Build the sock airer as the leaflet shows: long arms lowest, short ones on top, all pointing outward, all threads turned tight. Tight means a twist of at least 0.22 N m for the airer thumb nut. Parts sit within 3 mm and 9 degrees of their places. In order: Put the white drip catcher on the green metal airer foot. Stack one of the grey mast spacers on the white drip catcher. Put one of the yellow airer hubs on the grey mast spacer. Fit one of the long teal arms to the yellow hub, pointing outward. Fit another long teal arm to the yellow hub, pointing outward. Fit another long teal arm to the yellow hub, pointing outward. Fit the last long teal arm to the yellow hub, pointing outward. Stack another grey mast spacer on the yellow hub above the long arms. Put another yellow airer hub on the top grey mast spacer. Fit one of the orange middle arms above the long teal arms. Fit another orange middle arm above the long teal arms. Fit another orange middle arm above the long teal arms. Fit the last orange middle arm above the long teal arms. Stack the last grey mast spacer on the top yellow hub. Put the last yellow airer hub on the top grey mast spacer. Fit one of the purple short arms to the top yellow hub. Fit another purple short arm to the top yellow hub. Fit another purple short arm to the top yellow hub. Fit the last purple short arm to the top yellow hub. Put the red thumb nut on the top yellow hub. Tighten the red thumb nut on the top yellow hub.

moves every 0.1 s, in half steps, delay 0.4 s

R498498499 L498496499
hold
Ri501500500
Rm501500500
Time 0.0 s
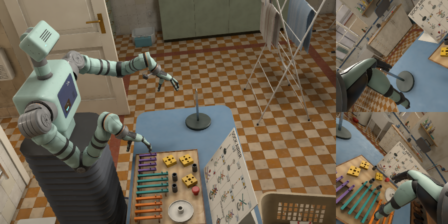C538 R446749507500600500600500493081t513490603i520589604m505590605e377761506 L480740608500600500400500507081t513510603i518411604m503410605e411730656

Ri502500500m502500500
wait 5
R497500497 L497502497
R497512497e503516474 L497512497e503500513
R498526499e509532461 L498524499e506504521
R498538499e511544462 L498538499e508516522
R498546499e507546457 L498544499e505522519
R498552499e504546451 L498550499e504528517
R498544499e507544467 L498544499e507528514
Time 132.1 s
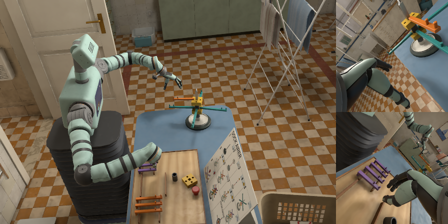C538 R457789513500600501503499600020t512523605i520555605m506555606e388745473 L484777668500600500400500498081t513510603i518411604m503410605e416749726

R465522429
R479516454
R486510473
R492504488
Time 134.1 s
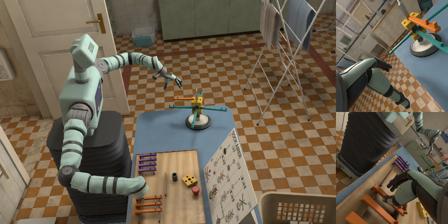C538 R444801484500600500499500600020t512523605i520555605m506555606e377745471 L484777668500600500400500498081t513510603i518411604m503410605e416749726

R496498502t501506498i499496498m500497498
Rt501511496i499495498m499495497
Rt502517493i498493497m499493496
Rt502516494
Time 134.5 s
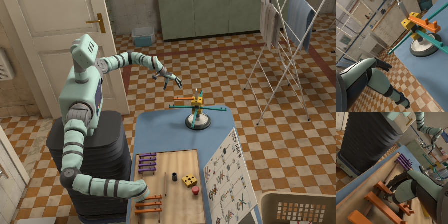C538 R444805484500600500499500600010t512528605i520551606m506550606e377748472 L484777668500600500400500498081t513510603i518411604m503410605e416749726

R499496502
R499488502t501514495
R499478502
R497470503
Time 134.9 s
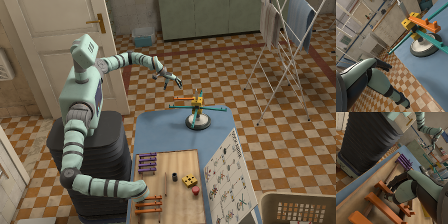C538 R444805484500600500499500600007t513530604i520550605m505550605e377748472 L484777668500600500400500498081t513510603i518411604m503410605e416749726

R499464502500498500500
R497470500
R497480500
hold
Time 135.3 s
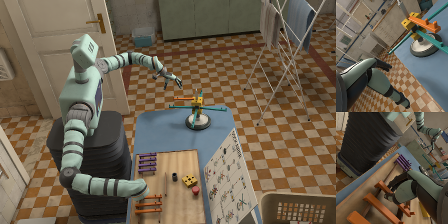C538 R444802484500600500500500600007t513530604i520550605m505550605e377745471 L484777668500600500400500498081t513510603i518411604m503410605e416749726

hold
hold
R513488529
R527480559500502500500
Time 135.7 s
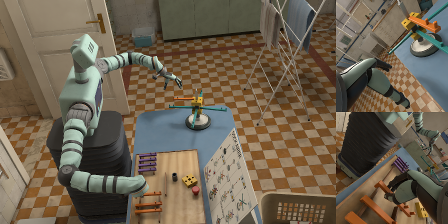C538 R444798484500600500499500600007t513530604i520550605m505550605e377743471 L484777668500600500400500498081t513510603i518411604m503410605e416749726

R543472586500512500500
R555466606500522500500
R560464612501532498500
R559464614503542497500
R560464615503548497500e548514511
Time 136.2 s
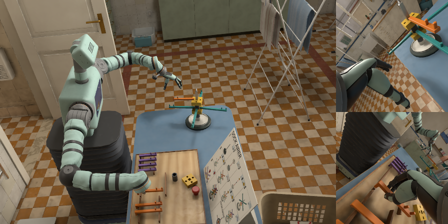C538 R448795492500600500500500600007t513530604i520550605m505550605e381743471 L484777668500600500400500498081t513510603i518411604m503410605e416749726

R561462614503550497500e558514515
R561462614503554497500e567512519
R560464615503556497500e579512527
R563462615502556494500e590516539
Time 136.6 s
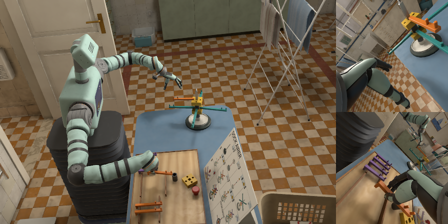C538 R463788519499600499531501595007t513530604i520550605m505550605e390744473 L484777668500600500400500498081t513510603i518411604m503410605e416749726

R563460615502558494500e603516552
R561460614503558497500e611512569
R561460614503558497500e616506586
R564460613501558496500t500514495e616496602
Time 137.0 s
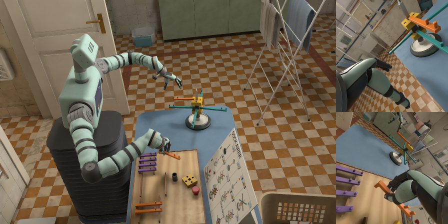C538 R475782541499600499562501578007t513530604i520550605m505550605e408746479 L484777668500600500400500498081t513510603i518411604m503410605e416749726

R563460612499556494500e610488618
R563460615499556494500
R561462614500552497500
R563464612500548497500
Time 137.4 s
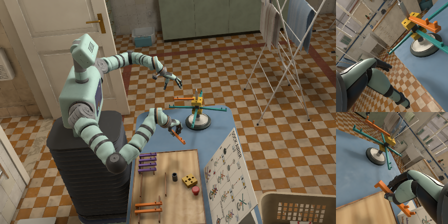C538 R489774565500600500589500545007t513530604i520550605m505550605e432747497 L484777668500600500400500498081t513510603i518411604m503410605e416749726

R561466608499546494500
R549474591499536494500
R536482572500526497500
R523494545500516497500
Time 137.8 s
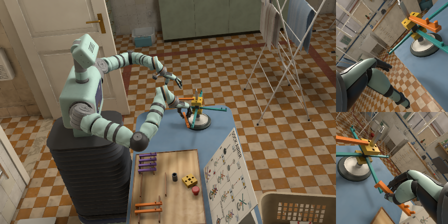C538 R504767590501600499600500506007t512530604i520550605m505550605e451740526 L484777668500600500400500498081t513510603i518411604m503410605e416749726

R512502523501510496500
R504502508
hold
hold
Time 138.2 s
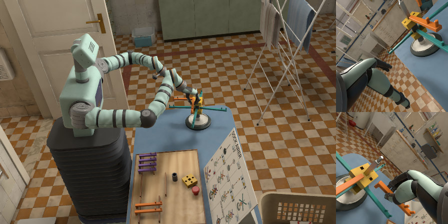C538 R514763608501600498598499482007t512530604i520550605m505550605e454734550 L484777668500600500400500498081t513510603i518411604m503410605e416749726

hold
hold
hold
R498496496
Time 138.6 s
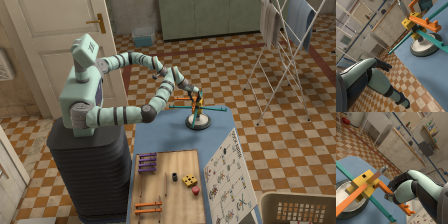C538 R515764610503600498598497479007t512530604i520550605m505550605e454734552 L484777668500600500400500498081t513510603i518411604m503410605e416749726

hold
hold
hold
R497498497500502500500
R497500497499506502500
